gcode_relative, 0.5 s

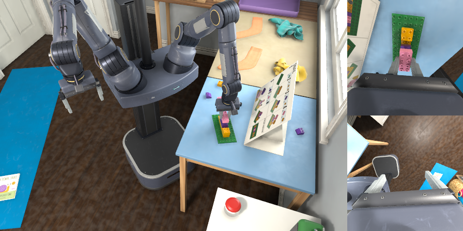R 300 -401 1182, 0 0 -100, 0 -100 0, 110. L 412 207 846, -8 4 -100, -44 -90 0, 31. Base. Camera 1062 -450 1886, -58 32 -75, 51 86 -3

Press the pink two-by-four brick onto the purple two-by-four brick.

T2 G91 G1 X-0.1 Y0.6 Z-6.2 A0.0 B0.0 C0.0 S0.0
